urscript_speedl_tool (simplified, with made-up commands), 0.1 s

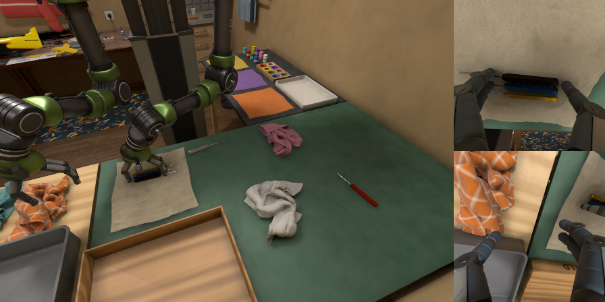R -510 468 342, 7 100 5, 78 -9 63, 95, tips 0 -56 146, 12 55 147, -12 55 146. L -315 577 476, 0 100 0, -95 0 -30, 109, tips 0 63 145, 12 -62 147, -12 -66 147. Base. Camera 600, -3 70 72, 100 4 0

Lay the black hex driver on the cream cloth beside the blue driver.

right: speedl(in_tool([0.000, 0.000, 0.000, 0.00, 0.00, 0.00]), a=5)
right: rq_move(63)
right: set_thumb([0.000, 0.000, 0.000])
right: set_index([0.000, 0.000, 0.000])
right: set_middle([0.000, 0.000, 0.000])
left: speedl(in_tool([0.000, -0.003, -0.020, 0.00, 0.00, 0.00]), a=5)
left: rq_move(37)
left: set_thumb([0.000, 0.000, 0.000])
left: set_index([0.000, 0.000, 0.000])
left: set_middle([0.000, 0.009, 0.000])
set_base([0.000, 0.000, 0.00])
